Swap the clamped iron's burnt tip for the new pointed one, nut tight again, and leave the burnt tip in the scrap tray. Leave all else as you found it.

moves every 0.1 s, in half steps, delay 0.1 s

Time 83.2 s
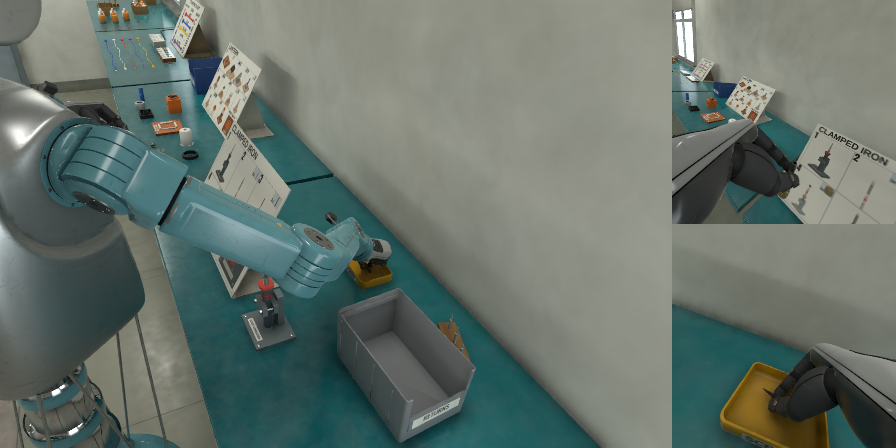C534 R530690493487591539594500533000t515536625i516555627m506544571e493616402 L375621527581557491490500401000t515463625i516443625m507456568e271619477

Rt500497500i500504500
Rt500494500i499511500m500500501
Rt499490499i498520499m500500502
Rt499490499i499513498m500500503
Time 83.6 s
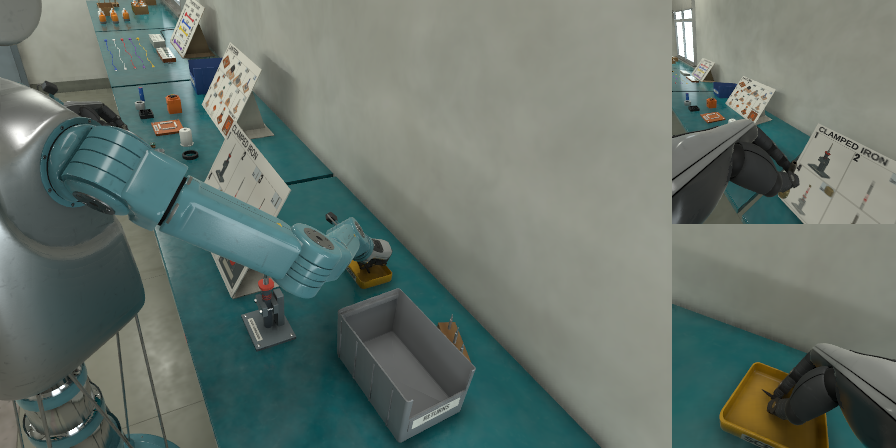C534 R530690493487591539595500533001t516533625i516555627m506544571e493616402 L375621527581557491490500401000t515463625i516443625m507456568e271619477

Rt499492499i499509498
Rt499495500i500500499
Rt500501500i500503500m500500501
R500496500t500505500i500501501m500500499
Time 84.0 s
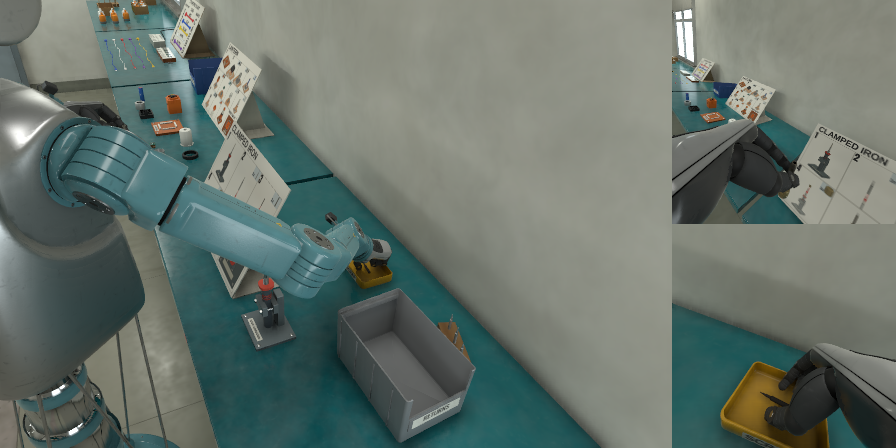C534 R529690493487591539594500533017t515523624i515567624m506544573e493616402 L375621527581557491490500401000t515463625i516443625m507456568e271619477

R500480500t500506500m500500498
R502462499500502500500
R508442488498508501500i500499500m500500498
R517432473494518502500t500500501i500497500m500500502
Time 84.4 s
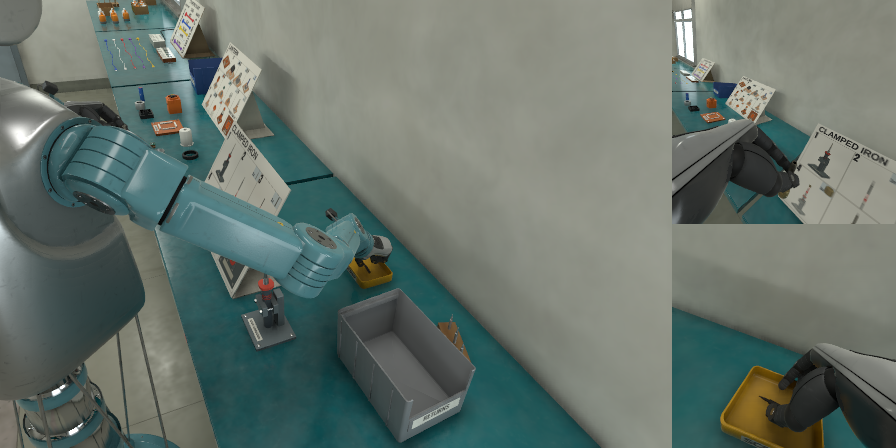C534 R530686493487591539595500532013t515528624i515568625m506544572e494615401 L376621527581557491490500401000t515463625i516443625m507456568e271619477

R531428450492532501500t500501500i500498500m500499502
R543432432490542502500t500499500i500499500m500500503
R551448416488546503500t500502500i500499500m500500501 Lt500493498i501505499
R556468407487546505500t500502500m500500499
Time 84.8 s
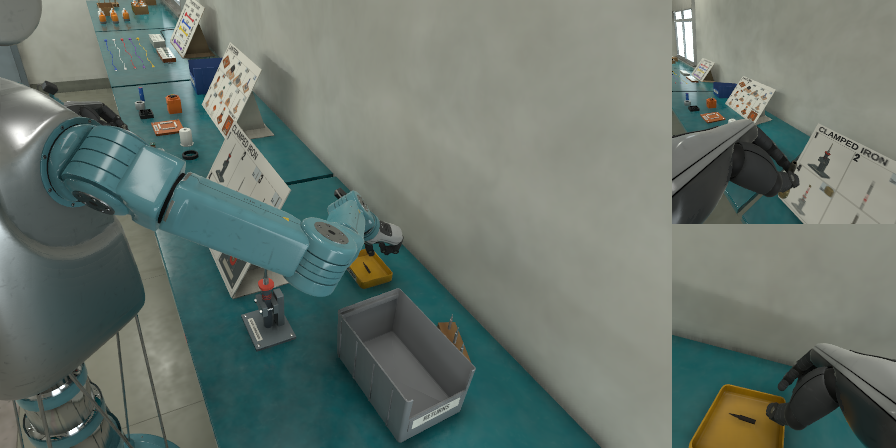C534 R536671483494593536599502511010t515529624i516566625m506543574e499607393 L376621527581557491490500401000t515463625i516443625m507456568e271619477

R561482403487548505500t500501500m499500500e513464473
R563486402488548503500t500498500
R563492402488548503500m500500501
R561498403486548504500
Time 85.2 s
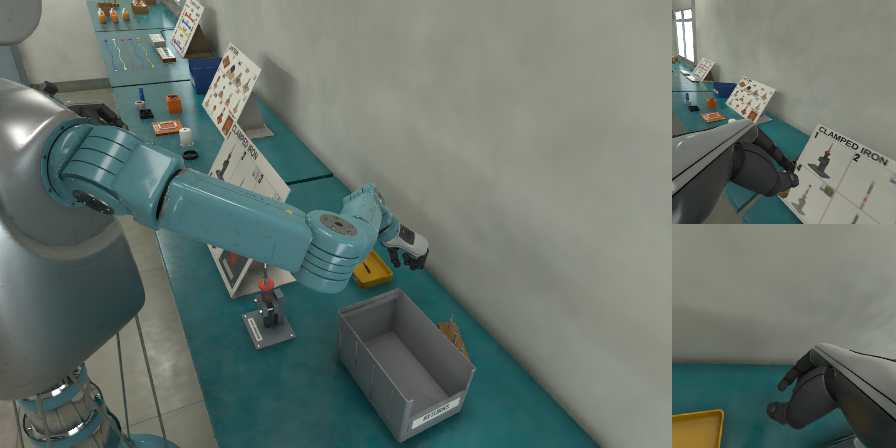C534 R549666463503596529597504477009t515530624i516566625m506543574e502599387 L376621527581557491490500401000t515462625i516443626m507456568e271619477

R560504405486548504500
R559508408488546503500
R554514417488544503500
R546516429487542501500
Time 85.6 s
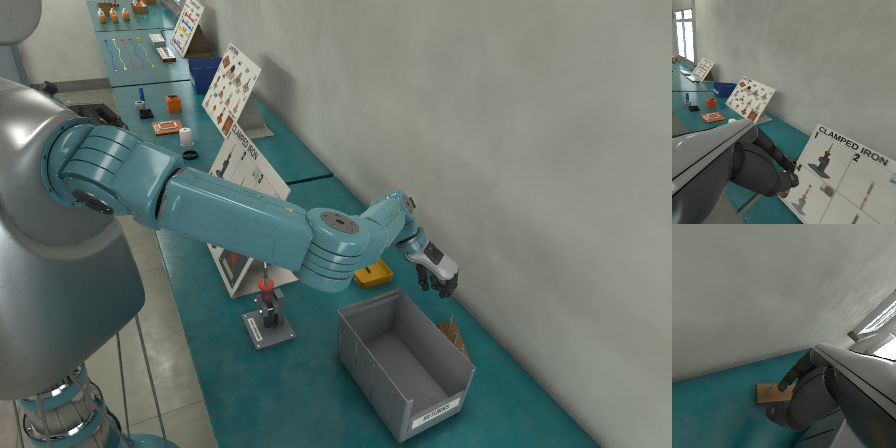C534 R562667442508598519583504445011t515528624i516566625m506543574e502598386 L376621527581557491490500401000t515462625i516443626m507456568e271619477

R533516449489534500500
R521514467494522500500
R509508485498512501500
hold
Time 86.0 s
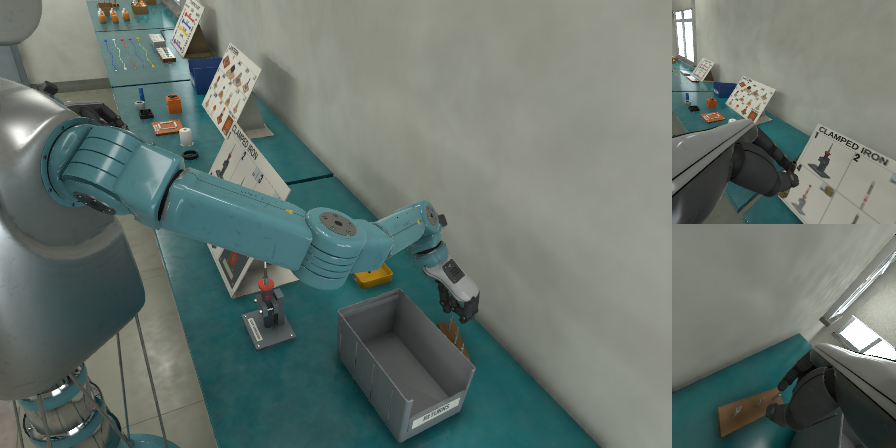C534 R570670430510599510567501426011t515528624i516566625m506543574e501601391 L376621527581557492490500401000t515462625i516443626m507456568e271619477

R500500500499500498500
hold
hold
hold
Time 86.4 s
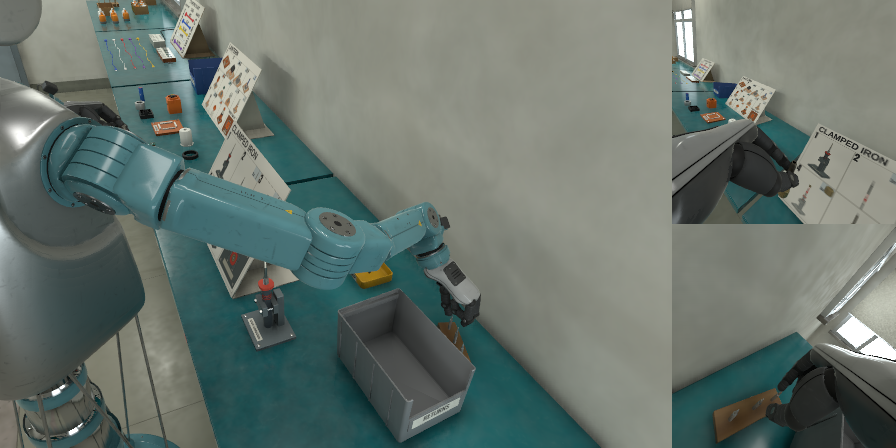C534 R570670429511599509566500425011t515528624i516566625m506543574e501602392 L376621527581557491490500401000t515462625i516443626m507456568e271619477

hold
R506514500
R511530500
R510540502
R508540503
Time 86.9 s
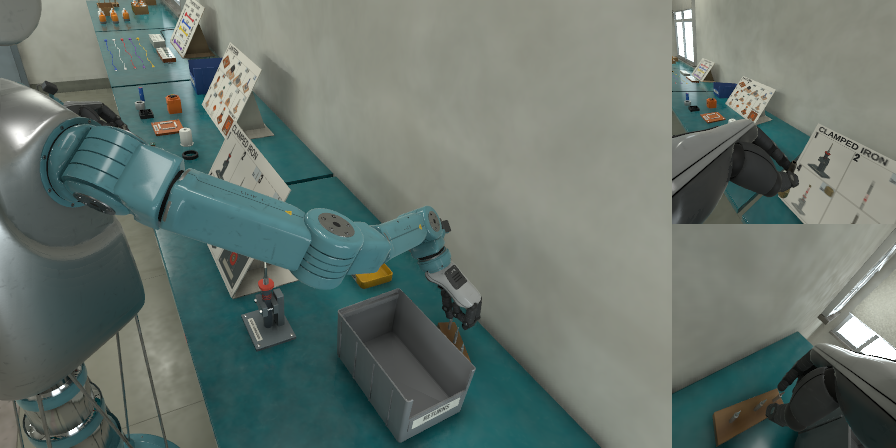C534 R571673429511599509566500425011t515528624i516566625m506543574e500603394 L375621527581557492490500401000t515462625i516443626m507456568e271619477

R507536501
R505530502
R503526503
R501524502
